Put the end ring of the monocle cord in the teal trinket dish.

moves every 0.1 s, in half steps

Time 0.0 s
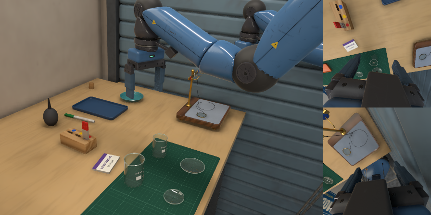C525 R579576489500600500576500565094e638543442 L491576431500600500576500565094e549537380

R500500500500500500460
R494498500501498502460
R484492500503494505460
R465486499506488509500
R446482500509482512460
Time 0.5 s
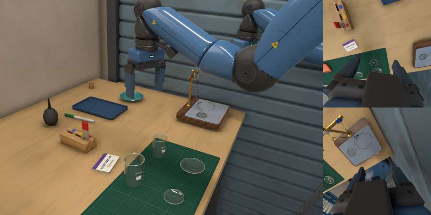C525 R573574489495600503572501570067e637542442 L491576432500600500576500565094e549537380

R432478499512478515460
R425476499513476519470
R423474498514474521500
R423474500516474521500
R425474499515474519500
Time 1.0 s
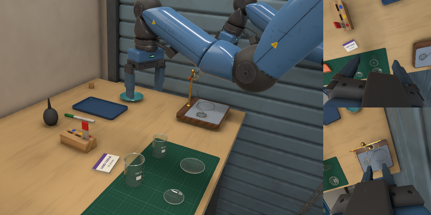C525 R552568489476596513553502585030e631540442 L491576431500600500576500565094e549537381

R431476498513476517500
R444480498510482516500
R463486500507488511500
R481492499503492505500
R492496500
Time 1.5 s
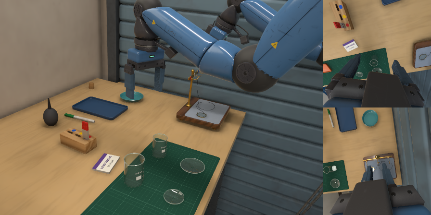C525 R541564489465592516541500591030e627538442 L491576431500600500576500565094e549537381

hold
R502498499
R502498499500500500497
R500510500500502500500
R500526500
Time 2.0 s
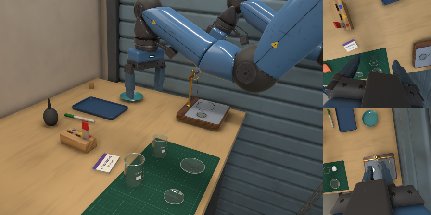C525 R541565489465592516542500591027e627538442 L491576431500600500576500565094e549537380

R500540500501502502497
R501552502501502502500
R499552502
R495540503500502500500
R495532503
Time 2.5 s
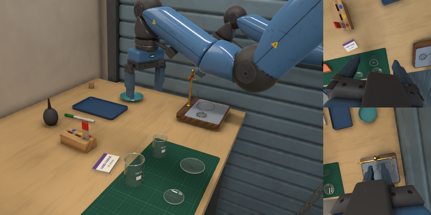C525 R540578489465592517543500590024e629539441 L491576432500600500576500565094e549537380

R492528502
R494518502
R498506501
hold
R502498499500500500497
hold
R500500500
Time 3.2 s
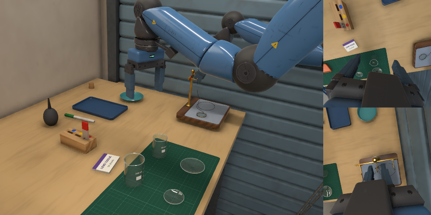C525 R539581490465592517543500590024e629539441 L491576431500600500576500565094e549537380

hold
R500500500500500500497
hold
R500498500500500500497
hold
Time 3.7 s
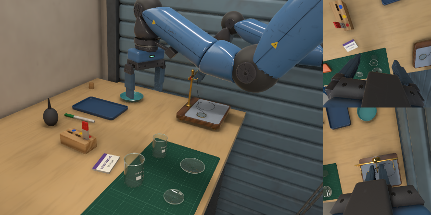C525 R539581490465592517543500590015e628539441 L491576431500600500576500565094e549537380

R500498500500500500497
R502500499
R502500499501500502497
hold
R500500500500500500500
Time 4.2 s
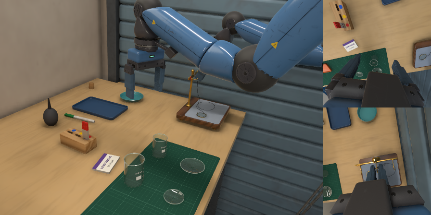C525 R539581490464592517543500590011e629540441 L491576431500600500576500565094e549537380

hold
hold
R505494497
R511490495
R513488494
R514488492
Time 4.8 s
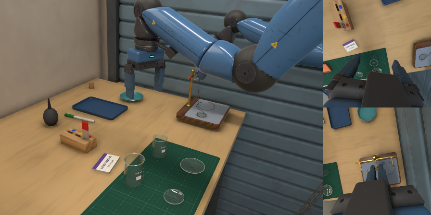C525 R541580489464592517543500590011e630540440 L491576432500600500576500565094e549537380

R514488492
R513488488
R514492476
R514498459
R499502442499500498500
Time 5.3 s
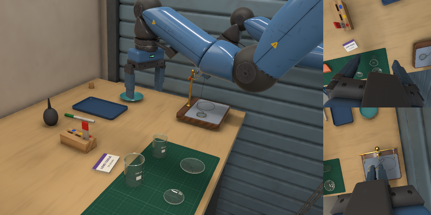C525 R545577483464592517543500590011e634543437 L491576432500600500576500565094e549537381

R484504432499500496500
R468506432499500496500
R457508439497500497500
R464506456
R478504471499498498500
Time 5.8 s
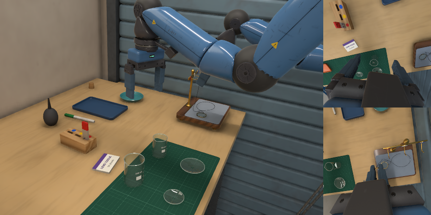C525 R537579467467593516543500590011e630542432 L491576431500600500576500565094e549537380

R490500486
hold
R502500499 L502498499
hold
hold
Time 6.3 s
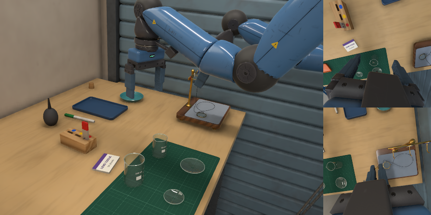C525 R535579465467593516542500591011e629541432 L491576431500600500576500565094e549537380

hold
hold
hold
hold
hold
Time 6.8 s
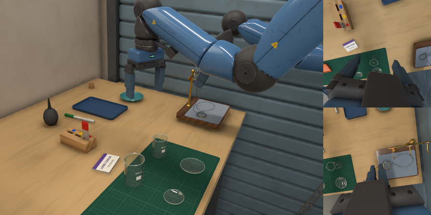C525 R535579465467593515542500591011e629541432 L491576431500600500576500565094e549537380

hold
hold
B503502500
B508505501
B513509502
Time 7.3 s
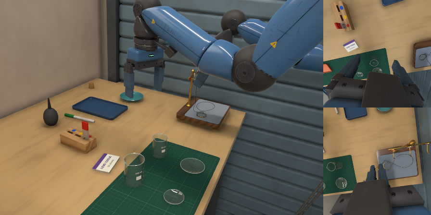C525 R534579465467593516542500591011e627541432 L490576432500600500576500565094e547537381

B517512502
B521514502
B524516503
B527519504
B530520504
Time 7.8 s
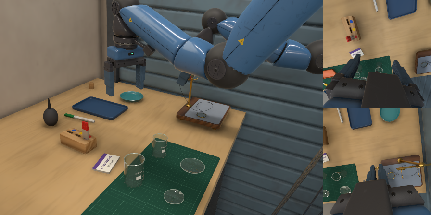C525 R518579468467593515541500591011e612541436 L474576434500600500575500566094e533537384

B532521504
B533522504
B533523504
B533523504
B533523504
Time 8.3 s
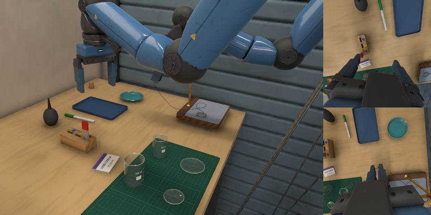C525 R496579472467593515540500592011e590541441 L452576437500600500574500567094e512537388

B532522504
B529520503
B526518503
B524516503
B520513503
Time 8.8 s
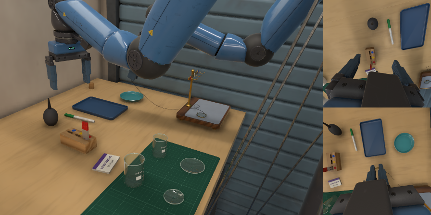C525 R476579475467593514539500592011e571541446 L433576440500600500573500568094e493537391

B516510502
B511508501
B507505501
hold
hold
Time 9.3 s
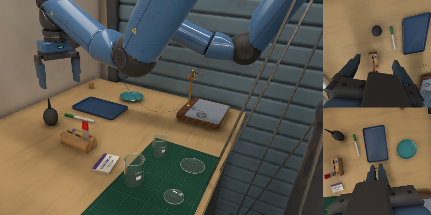C525 R469579476467593514538500592011e564541447 L426577440500600500573500568094e487537392

hold
hold
hold
hold
R501508512
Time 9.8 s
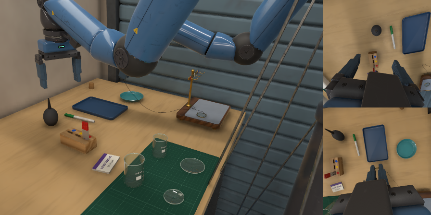C525 R469579476467593514538500592011e564541447 L426576440500600500573500568094e487537392

R503518528499502498500
R507534552
R508546570499502498500
R511554582497502497500
R510556586497504497500
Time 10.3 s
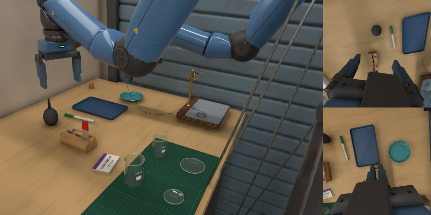C525 R471590491469594513540500592011e563540453 L426576440500600500573500568094e487537392

R511558588499504496500
R509558589499502496500
R509556582499502496500
R509552572499504498500
R507542550
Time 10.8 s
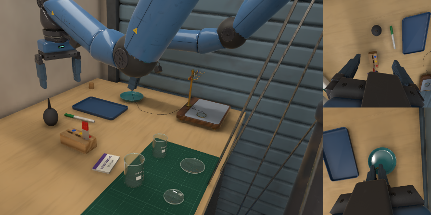C525 R474606514473596512543500591011e556532465 L426576440500600500573500568094e487537392

R505530528
R501516510
hold
hold
hold
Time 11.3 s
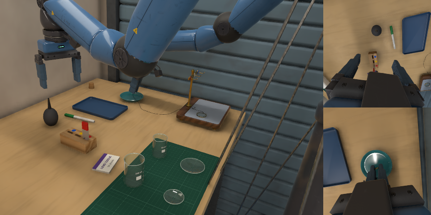C525 R474610518473595513543500590011e554530468 L426576440500600500573500568094e487537392

R500510500
R500522500
R500526500
R502524499
hold
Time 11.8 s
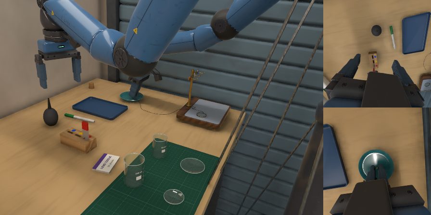C525 R475616518473595513543500590011e552527470 L426576440500600500573500568094e487537392

R500502500
hold
hold
R500500500499500498515
hold
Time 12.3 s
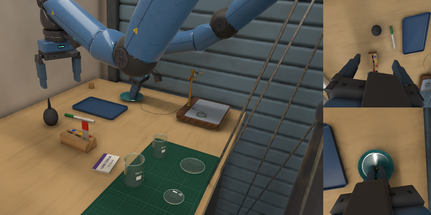C525 R475616518473596513543500590011e551527470 L426576440500600500573500568094e487537392

R500498500
hold
hold
hold
R500498500
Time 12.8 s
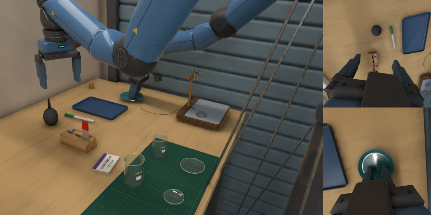C525 R474616518474596513543500590026e551526470 L426576440500600500573500568094e487537392

R500486500
R502468499
R507446496
R513426494
R520420491
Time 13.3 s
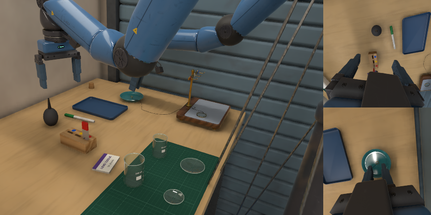C525 R476605517474596513543500590026e557532467 L426576440500600500573500568094e487537392

R524422488
R518442491
R511462495500500500500
R506482498
hold
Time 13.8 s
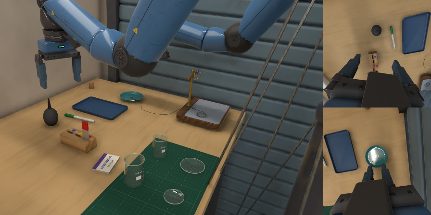C525 R480591515473596513543500590026e562537463 L426576440500600500573500568094e487537392

R500500500
hold
hold
hold
hold
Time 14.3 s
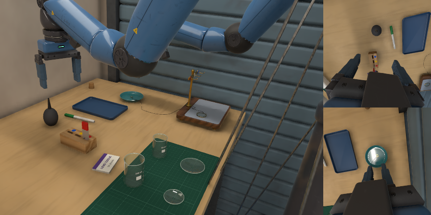C525 R480591515474596513543500590026e562537463 L426576440500600500573500568094e487537392

hold
hold
hold
hold
hold
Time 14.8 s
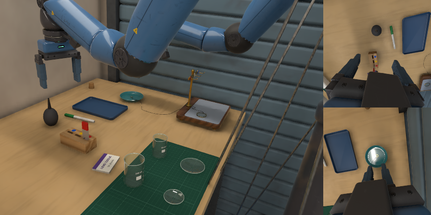C525 R480591515474596513543500590026e562537463 L426576440500600500573500568094e487537392

done
